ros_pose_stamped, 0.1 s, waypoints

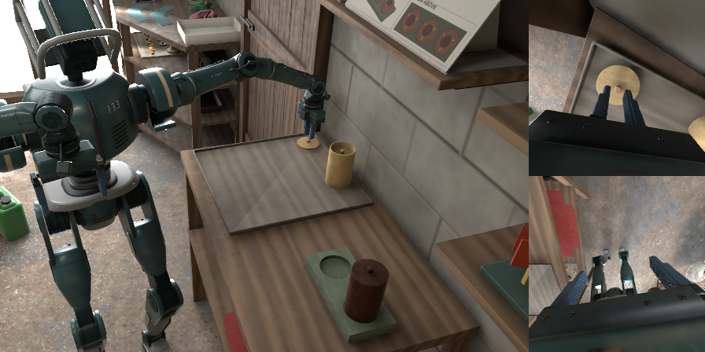R 397 -126 357, 0 0 -100, 0 -100 0, 110. L 37 814 53, -2 1 -100, 100 0 -2, 24. Base. Camera 1293 -264 1024, -67 47 -58, 55 84 4
right_pose: {position: {x: 0.3968, y: -0.1263, z: 0.3571}, orientation: {x: -1.000, y: 0.000, z: 0.000, w: 0.000}}
right_gripper: {position: 0.1100}
left_pose: {position: {x: 0.0370, y: 0.8138, z: 0.0533}, orientation: {x: -0.708, y: -0.706, z: 0.004, w: 0.010}}
left_gripper: {position: 0.0236}
base: {forward: 0.0000, left: 0.0000, turn_left: 0.000}

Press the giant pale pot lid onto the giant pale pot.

right_pose: {position: {x: 0.3972, y: -0.1261, z: 0.3561}, orientation: {x: -1.000, y: 0.000, z: 0.000, w: 0.000}}
left_pose: {position: {x: 0.0370, y: 0.8138, z: 0.0383}, orientation: {x: -0.705, y: -0.709, z: 0.000, w: 0.010}}
base: {forward: -0.0001, left: 0.0000, turn_left: 0.000}
